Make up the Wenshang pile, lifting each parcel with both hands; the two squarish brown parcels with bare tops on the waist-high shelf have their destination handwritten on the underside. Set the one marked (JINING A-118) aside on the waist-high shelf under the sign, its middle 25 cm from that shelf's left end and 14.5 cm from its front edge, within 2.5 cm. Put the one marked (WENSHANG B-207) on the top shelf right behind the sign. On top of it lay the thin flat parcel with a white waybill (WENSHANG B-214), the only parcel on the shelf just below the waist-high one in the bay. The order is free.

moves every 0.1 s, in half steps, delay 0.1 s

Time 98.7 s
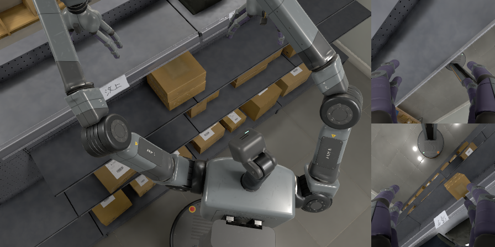C564 R565709443500600500401500514151t522413676i522587676m478587676r478413676e616694362 L425715431500600500599500486151t522588676i522412676m478412676r478588676e450699340

hold
Lt500502499i500498499m500498499r500502499
Lt500510494i500490495m500490495r500510495
Lt500520487i500480489m500480489r500520489
Lt500522483i500476485m500476485r500524485
Lt500516487i500480487m500480487r500520487
Lt500509492
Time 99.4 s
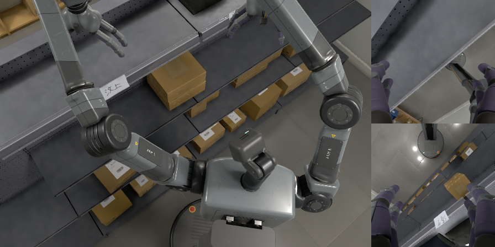C564 R565709443500600500401500514151t522413676i522587676m478587676r478413676e616694362 L425715431500600500599500486151t522609661i522392664m478392664r478608664e450699340

hold
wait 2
Rt500498499i500503499m500503499r500497499
Rt500490494i500510495m500510495r500490495
Rt500479487i500520489m500520489r500480489
Rt500477483i500524485m500524485r500476485
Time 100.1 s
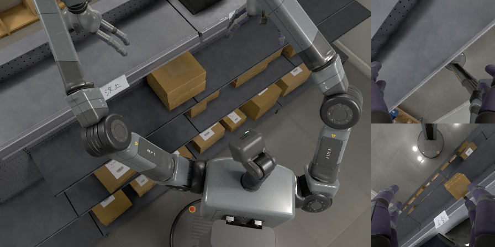C564 R565709443500600500401500514151t522406672i522593674m478593674r478407674e616694362 L425715431500600500599500486151t522615656i522384659m478384659r478616659e450699340

Rt500483486i500520487m500520487r500480487
hold
hold
hold
R502502500500502500500t500503503i500499500m500499500r500501500 L500500498502500500500t500496503i500501500m500501500r500499500
